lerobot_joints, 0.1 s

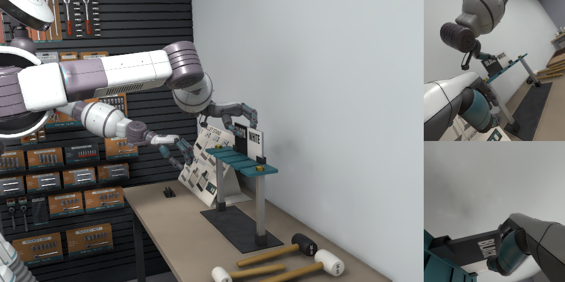R joints 115 -2 -117 75 39 -115 76, 817 19 368, 12 -83 -54, 88 -16 45, 29, tips 21 33 153, 30 82 154, 6 83 154. L joints 60 75 -69 115 143 1 -75, 646 258 203, 43 -37 -82, -63 53 -57, 20, tips 22 -38 153, 30 -78 155, 6 -78 155. Torso joints 512. Base. Camera 114 -1455 693, 35 91 -22, 93 -37 -4
{"right_j1.pos": 115.5, "right_j2.pos": -1.8, "right_j3.pos": -117.2, "right_j4.pos": 75.3, "right_j5.pos": 38.7, "right_j6.pos": -115.2, "right_j7.pos": 76.2, "right_grip.pos": 25, "right_thumb_x.pos": 20.9, "right_thumb_y.pos": 33.0, "right_thumb_z.pos": 153.3, "right_index_x.pos": 29.9, "right_index_y.pos": 82.5, "right_index_z.pos": 154.4, "right_middle_x.pos": 6.3, "right_middle_y.pos": 83.0, "right_middle_z.pos": 154.2, "left_j1.pos": 59.5, "left_j2.pos": 75.1, "left_j3.pos": -68.8, "left_j4.pos": 115.0, "left_j5.pos": 143.0, "left_j6.pos": 1.1, "left_j7.pos": -74.7, "left_grip.pos": 17, "left_thumb_x.pos": 21.5, "left_thumb_y.pos": -38.0, "left_thumb_z.pos": 153.0, "left_index_x.pos": 30.2, "left_index_y.pos": -78.0, "left_index_z.pos": 155.0, "left_middle_x.pos": 5.9, "left_middle_y.pos": -78.4, "left_middle_z.pos": 154.5, "t1.pos": 511.9, "forward.pos": 0.0, "left.pos": 0.0, "turn_left.pos": 0.0}

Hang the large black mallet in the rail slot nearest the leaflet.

{"right_j1.pos": 116.3, "right_j2.pos": -1.6, "right_j3.pos": -116.6, "right_j4.pos": 75.8, "right_j5.pos": 38.9, "right_j6.pos": -115.6, "right_j7.pos": 75.4, "right_grip.pos": 25, "right_thumb_x.pos": 20.8, "right_thumb_y.pos": 32.7, "right_thumb_z.pos": 153.3, "right_index_x.pos": 29.9, "right_index_y.pos": 82.0, "right_index_z.pos": 154.4, "right_middle_x.pos": 6.3, "right_middle_y.pos": 83.6, "right_middle_z.pos": 154.5, "left_j1.pos": 59.5, "left_j2.pos": 75.1, "left_j3.pos": -68.8, "left_j4.pos": 115.0, "left_j5.pos": 143.0, "left_j6.pos": 1.1, "left_j7.pos": -74.7, "left_grip.pos": 16, "left_thumb_x.pos": 21.5, "left_thumb_y.pos": -37.9, "left_thumb_z.pos": 153.0, "left_index_x.pos": 30.2, "left_index_y.pos": -78.7, "left_index_z.pos": 154.6, "left_middle_x.pos": 5.9, "left_middle_y.pos": -78.4, "left_middle_z.pos": 154.6, "t1.pos": 512.0, "forward.pos": 0.0, "left.pos": -0.1, "turn_left.pos": 0.0}
